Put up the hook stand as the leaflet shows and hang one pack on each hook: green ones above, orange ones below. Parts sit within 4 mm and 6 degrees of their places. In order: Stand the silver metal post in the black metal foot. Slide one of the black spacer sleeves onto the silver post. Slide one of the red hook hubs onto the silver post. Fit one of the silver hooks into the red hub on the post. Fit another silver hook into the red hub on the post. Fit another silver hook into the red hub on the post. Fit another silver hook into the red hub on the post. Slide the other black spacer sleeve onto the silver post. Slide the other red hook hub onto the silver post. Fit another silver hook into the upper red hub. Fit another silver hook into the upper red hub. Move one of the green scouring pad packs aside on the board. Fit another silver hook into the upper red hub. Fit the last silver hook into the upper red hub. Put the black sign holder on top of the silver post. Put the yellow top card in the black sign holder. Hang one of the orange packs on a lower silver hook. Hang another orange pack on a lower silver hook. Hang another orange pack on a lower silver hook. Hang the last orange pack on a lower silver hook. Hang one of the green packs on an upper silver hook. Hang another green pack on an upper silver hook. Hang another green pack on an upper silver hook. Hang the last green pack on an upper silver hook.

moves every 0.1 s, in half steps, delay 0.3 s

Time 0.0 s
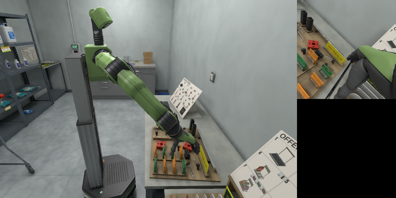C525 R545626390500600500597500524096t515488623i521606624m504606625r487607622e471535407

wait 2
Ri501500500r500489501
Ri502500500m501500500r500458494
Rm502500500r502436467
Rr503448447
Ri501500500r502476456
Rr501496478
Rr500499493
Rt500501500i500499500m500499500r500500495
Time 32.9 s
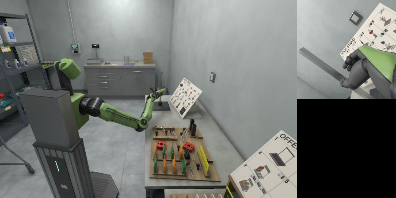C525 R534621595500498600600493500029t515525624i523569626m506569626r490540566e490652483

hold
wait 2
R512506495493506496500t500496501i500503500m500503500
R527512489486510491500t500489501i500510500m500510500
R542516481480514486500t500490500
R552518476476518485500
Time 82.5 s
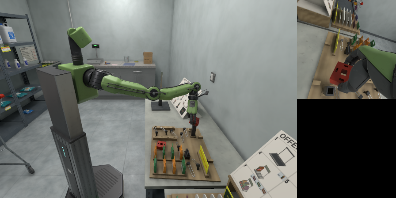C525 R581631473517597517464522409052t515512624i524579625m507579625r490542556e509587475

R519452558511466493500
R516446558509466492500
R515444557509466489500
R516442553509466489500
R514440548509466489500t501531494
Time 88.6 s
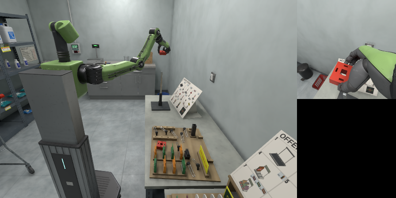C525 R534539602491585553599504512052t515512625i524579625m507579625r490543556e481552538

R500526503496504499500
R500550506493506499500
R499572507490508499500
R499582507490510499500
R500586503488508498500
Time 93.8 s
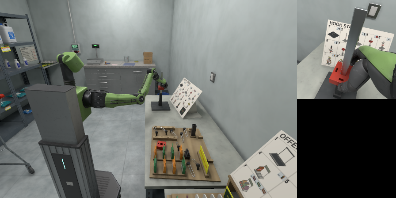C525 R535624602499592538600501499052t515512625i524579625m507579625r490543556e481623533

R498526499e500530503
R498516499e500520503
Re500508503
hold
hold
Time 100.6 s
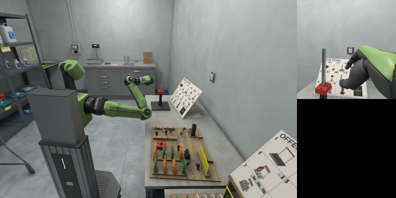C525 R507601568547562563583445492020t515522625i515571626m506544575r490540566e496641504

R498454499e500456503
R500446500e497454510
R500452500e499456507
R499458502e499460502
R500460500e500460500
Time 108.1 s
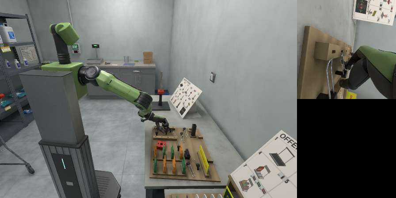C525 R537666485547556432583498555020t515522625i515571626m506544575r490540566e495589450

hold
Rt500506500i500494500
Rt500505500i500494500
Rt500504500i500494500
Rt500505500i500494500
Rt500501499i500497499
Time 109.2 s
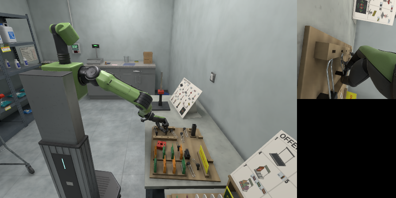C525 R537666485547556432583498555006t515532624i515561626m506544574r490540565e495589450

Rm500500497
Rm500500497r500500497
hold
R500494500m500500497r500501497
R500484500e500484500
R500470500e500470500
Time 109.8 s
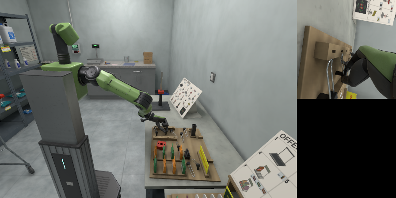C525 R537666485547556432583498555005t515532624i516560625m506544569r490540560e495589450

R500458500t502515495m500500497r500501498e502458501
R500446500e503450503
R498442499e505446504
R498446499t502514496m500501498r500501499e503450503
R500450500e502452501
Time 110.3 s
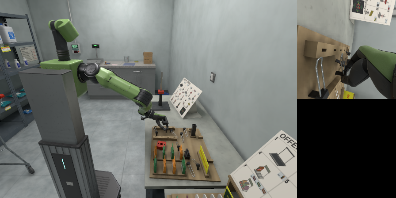C525 R537661485547556432583498555005t515533624i516560625m506544566r490541557e495583450

R500452500e502454501
R500454500e500456500
R500454500e500456500
R501452498e502454501
R500456497e500456500
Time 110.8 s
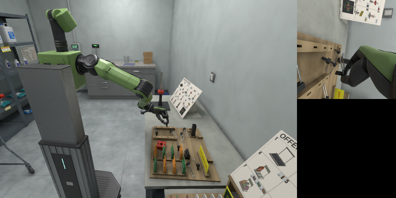C525 R537647485548555432583497556005t515532624i516560625m506545563r490543555e496570451

R500466497e497464497
R500482500
hold
hold
hold
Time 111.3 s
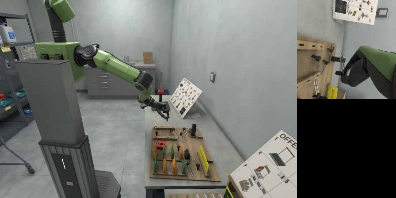C525 R537636485547556432583498555005t515532624i516560625m506545563r490543555e495558450

hold
R494496500
R476490504499496502500
R452480507497492503500
R428470505497488503500
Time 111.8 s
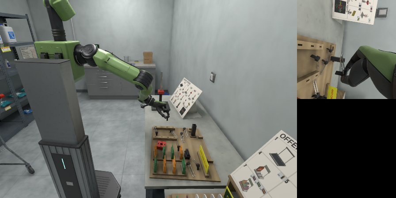C525 R537635485547556432583498555005t515532624i516560625m506545563r490543555e495558450

R412462502496488505500
R406458497495488506500
R407458493496488507500
R409456487495488509500
R415454483495490509500
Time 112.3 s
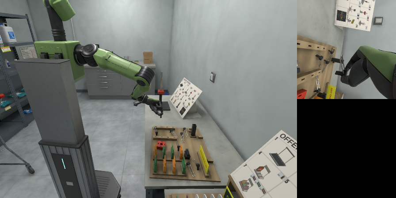C525 R522629487551556435578500562005t515533624i516560625m506545563r490543555e498552451

R433462486495492509500
R457472490495494506500
R478484495
hold
R498500499
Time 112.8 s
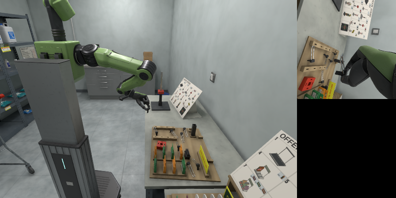C525 R500618484555557439570508570005t515533624i516560625m506545563r490543555e500545455

hold
hold
hold
B501500500
B504500500
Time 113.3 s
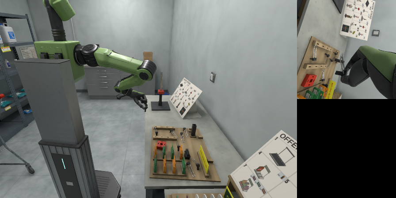C525 R497616483554557439570510571005t515533624i516560625m506545563r490543555e500545454

B509500500
B513500500
B518500500
B522500500
B527500499
B531500499
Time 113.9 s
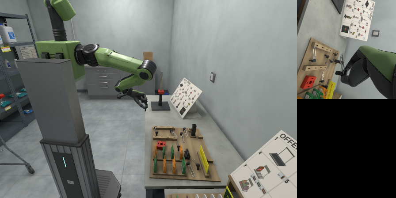C525 R498616486554557439570510571005t515533624i516560625m506545563r490543555e501545458

B535500499
B539500500
B543500500
B547500499
B550500499
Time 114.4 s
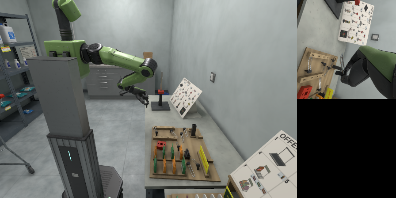C525 R500616501554557439570510571005t515533624i516560625m506545563r490543555e502545472

B553500499
B557500499
B560500499
B563500499
B565500498
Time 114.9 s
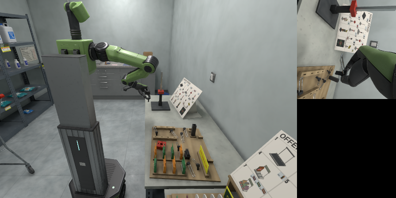C525 R503616526554557438570510571005t515533624i516560625m506545563r490543555e506545498

B567500498
B569500498
B571500499
B572500499
B574500499
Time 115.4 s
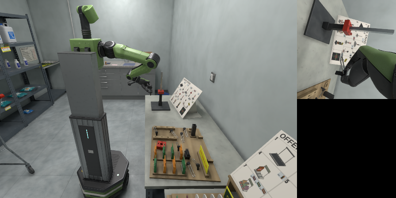C525 R508616560554557438570510570005t515533624i516560625m506545563r490543555e510545531

B575500498
B576500498
B575500498
B576500498
B576500499
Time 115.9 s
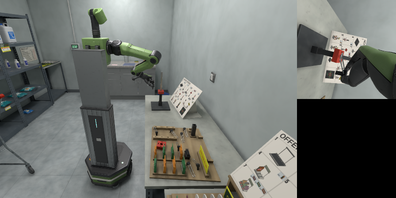C525 R513616599554557438571510570005t515533624i516560625m506545563r490543555e516545570

B575500499
B574500499
B574500498
B572500498
B571500498
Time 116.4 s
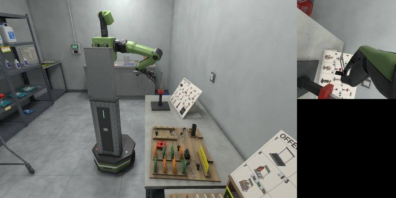C525 R520616639553557438571510570005t515533624i516560625m506545563r490543555e522545610

B569500499
B567500499
B565500499
B562500498
B559500499
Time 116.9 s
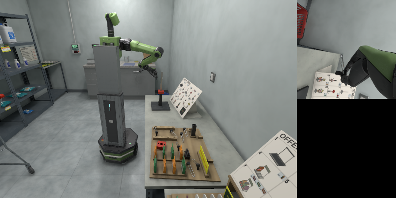C525 R525616676553557437571510569005t515533624i516560625m506545563r490543555e527545647

B556500499
B553500499
B550500499
Rt501515495 B546500499
B542500499
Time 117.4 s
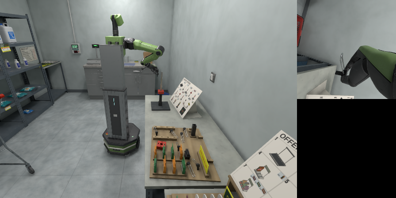C525 R531616712553557437572510569005t515533624i516560625m506545563r490543555e533545685

B538500499
B534500499
B530500499
B526500500
B522500500
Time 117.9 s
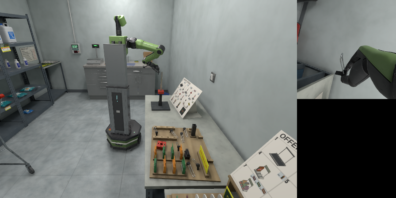C525 R535616732552557437572510569005t515533624i515560625m506545563r490543555e536545703

B517500500
B512500500
B508500500
hold
B500500496
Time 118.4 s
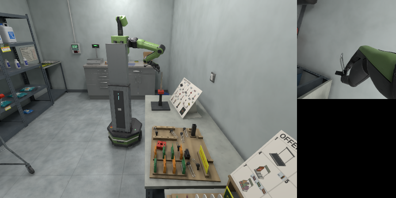C525 R537616745552557437572510569005t515533624i515560625m506545563r490543555e538545716

B500500487
B500500475
R501500498 B500500464
B500500455
R500500497 B500500447
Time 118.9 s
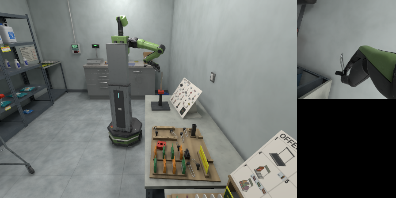C525 R537616745551557436573510567005t515533624i515560625m506545563r490543555e538545716

B500500439
B500500432
B500500427
R498500499 B500500423
B500500421
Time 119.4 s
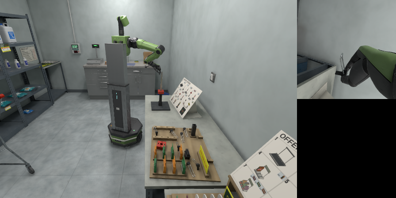C525 R537616723539557428584510553005t515533624i515560625m506545563r490543555e533545695

B500500420
B500500421
B500500422
B500500426
B500500431
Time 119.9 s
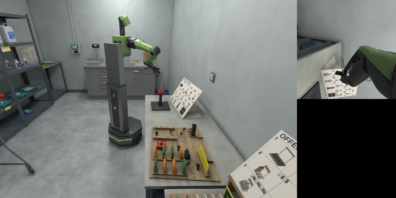C525 R529616688517557420596510527005t515533624i515560625m506545563r490543555e517545663

B500500438
B500500445
B500500454
R502498501 B500500463
B501500473
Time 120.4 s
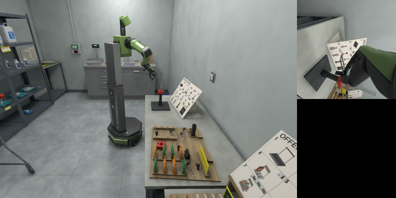C525 R510616658493557418600510499005t515533624i515560625m506545563r490543555e490545635

B501500484
R502500504 B500500493
hold
hold
R500498500
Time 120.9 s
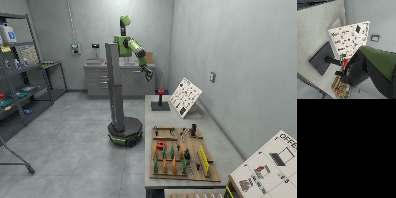C525 R502616648485557419599510488005t515533624i515560625m506545563r490543555e482545629

hold
hold
R500500500
hold
hold
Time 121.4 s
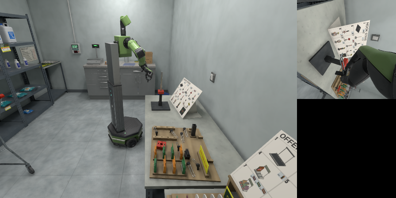C525 R502616648484557419599510488005t515533624i515560625m506545563r490543555e481545628

B501500500
B508500500
B517500500
B520500499
hold
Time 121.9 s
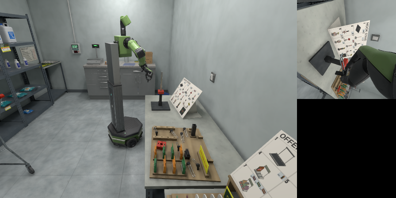C525 R502616648485557419599510488005t515533624i515560625m506545563r490543555e481545629

hold
hold
hold
hold
hold
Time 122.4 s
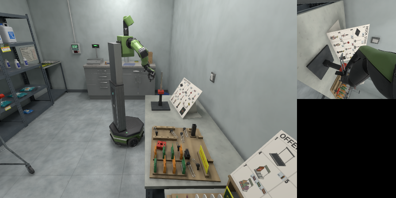C525 R508616652484557419599510488005t515533624i515560625m506545563r490543555e486545632

hold
hold
hold
hold
R522502490497504495500
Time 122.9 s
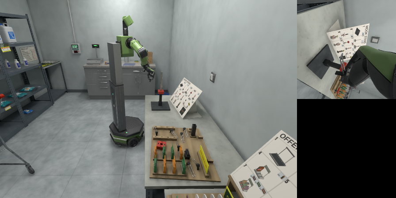C525 R508616651484557419599510488005t515533624i515560625m506545563r490543555e486545632

R549506476492510488500
R569506461489514483500
R580500452487518478500
R582494446485522477500
R582490443487524478500
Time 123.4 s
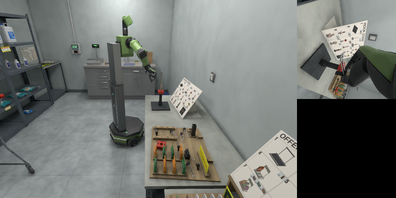C525 R514616648484555418598503483005t515533624i515560625m506545563r490543555e486547632

R576486444490524478500
R568482444490524478500
R559480442490526481500
R554480438491528482500
R547480438494530485500
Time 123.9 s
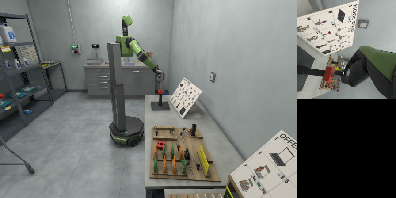C525 R534614633475549416591482462005t515533624i515560625m506545563r490543555e486554634

R541480438496530486500
R532482440497530487500
R525484442499532489500
R518490444502532488500
R512494448505532491500
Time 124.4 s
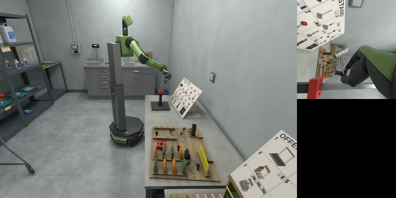C525 R547610617459549423573467440005t515533624i515560625m506545563r490543555e490560638

R506496453505532494500
R499500457507532495500
R494506466509530495500
R491512474513530497500
R488516480514530499500
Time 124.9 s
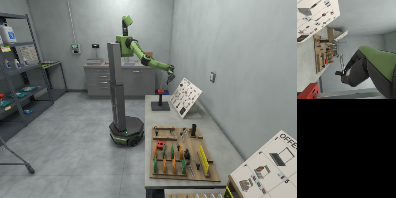C525 R549608604441555441548466419005t515533624i515560625m506545563r490543555e496565643

R484518484517530499500
R482524493518528500500
R482526503520526501500
R478528513522524502500
R479530519520524504500e530496530
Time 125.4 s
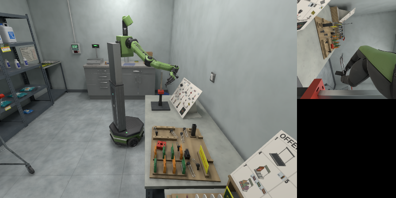C525 R546613599429563469522477405005t515533624i515560625m506545563r490543555e504568651

R483524520516518503500
R490518518513512503500
R495506509507506501500
hold
hold
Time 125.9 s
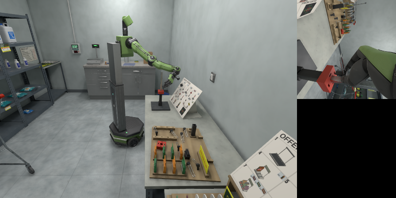C525 R541620603423564495502495400005t515533624i515560625m506545563r490543555e512568658

hold
hold
hold
R500498500
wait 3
R499506502
R500512503500500497500
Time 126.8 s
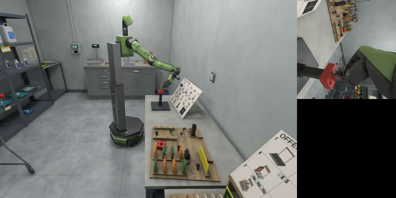C525 R540620604423564498500497400005t515533624i515560625m506545563r490543555e513568659

R500510503
R499504502
hold
R499500502
hold
hold
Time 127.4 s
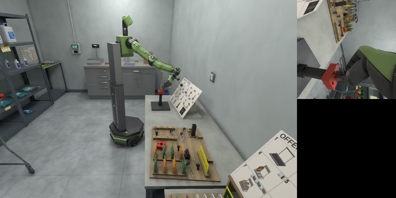C525 R540622604424565498500497400005t515533624i515560625m506545563r490543555e513568660

R500502503
R500504503
R499506502
R499506502t502514496i503485495
R499506502
R500506500
R500504500
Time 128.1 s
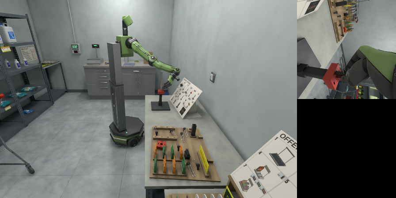C525 R540624605424565498500497400005t515533624i515560625m506545563r490543555e513569660

R502502501500500500500
hold
hold
R500500500500500500500
R500506500e500508500
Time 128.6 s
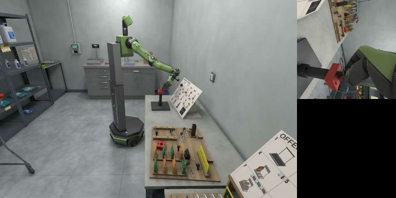C525 R540625605424565497501497400005t515533624i517560626m506545563r490543555e513569660

R500516500e500518500
R500520500e500520500
hold
R500502500
hold
hold
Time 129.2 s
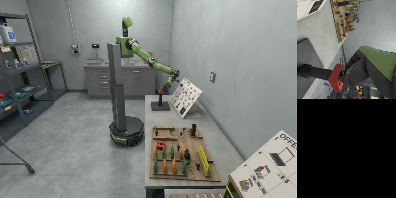C525 R540628605424565498501497400005t515532624i517560626m506545563r490543555e513572660

hold
Rt502512497i501488496
Rt501505499i500496499
Rt500499500i500501500
Rt500498500i500502500
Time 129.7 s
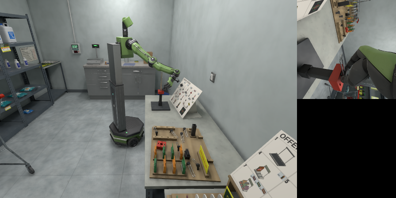C525 R540628605424565497501497400005t515532624i517560626m506545563r490543555e513572660

Rt500497500i500503500
Rt500496500i500504500
Rt500493500i500508500m500501503r500498504
Ri499507500m500499506r500497506
Rm500500507r500498508
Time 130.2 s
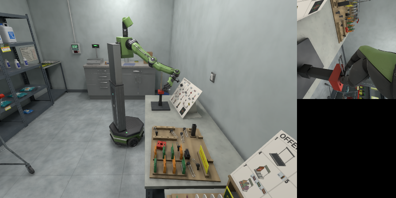C525 R540628605424565497501497400010t515529625i516563626m506545563r490543555e513572660

Rm500500506
Rm500499505r500500504
Rm500499504r500500503
Rm500499503
hold
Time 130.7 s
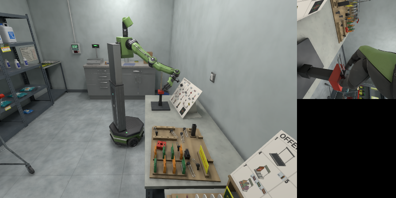C525 R540628605424565497501497400020t515523625i515571626m506545570r490540564e513572660

hold
R504492501
R507482501
R513470500
R517464501501500498500
R517458501500498497500
R517456501500498497500
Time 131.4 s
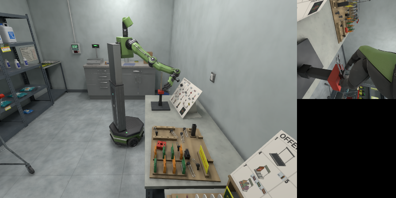C525 R541626605424565497501497400020t515523625i515571626m506544574r490540566e514572660

R512466502
R509476502501500498500
R507486501
hold
hold
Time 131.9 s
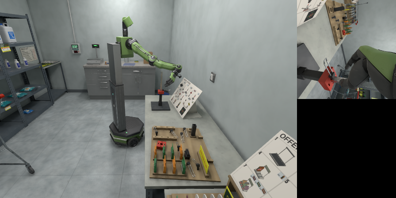C525 R546616605426567497502497400020t515523625i515571626m506544574r490540566e514567658

hold
R510476501507500498500t500499500
R520448501514502496500
R523426498522504492500
R519416495529504490500
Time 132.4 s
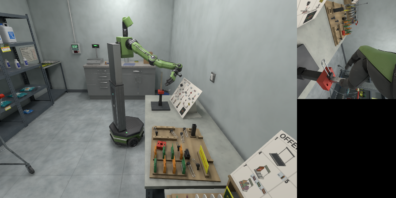C525 R546614605426567497502498400020t515523625i515571626m506544574r490540566e514567658

R512414495533502489500
R504420495533500489500
R497428495533498489500
R492434494532498487500
R487442494532498487500
